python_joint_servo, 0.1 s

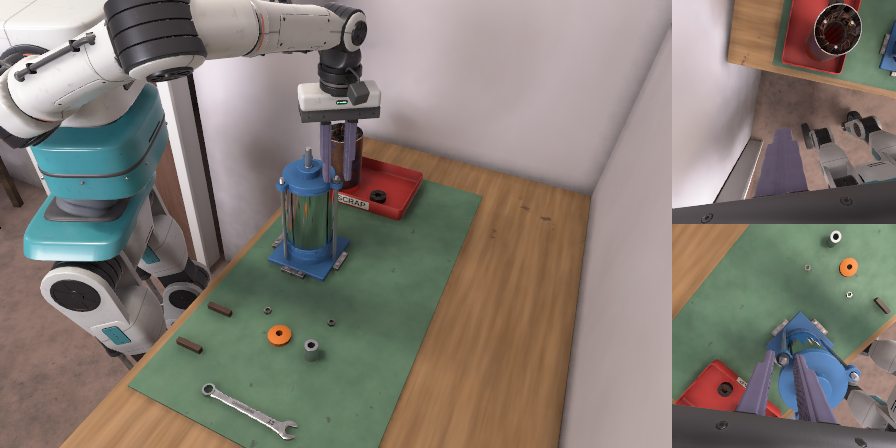R joints 122 24 -122 87 -59 75 132, 500 -136 230, 0 0 -100, -99 -15 0, 26. L joints 128 59 -107 112 -67 97 45, 392 274 302, 0 0 -100, -12 -99 0, 0. Torso joints 386. Base. Camera 471 -867 737, 3 76 -65, 100 -2 2
right.servo_j([2.129, 0.423, -2.137, 1.526, -1.034, 1.316, 2.306])
right.gripper.move(0.026)
left.servo_j([2.226, 1.023, -1.867, 1.952, -1.163, 1.702, 0.790])
left.gripper.move(0.000)
torso.move(0.386)
base.move(0.000, 0.000, 0.000)

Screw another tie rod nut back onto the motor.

right.servo_j([2.160, 0.437, -2.112, 1.520, -1.016, 1.367, 2.254])
left.servo_j([2.226, 1.021, -1.867, 1.951, -1.163, 1.701, 0.790])
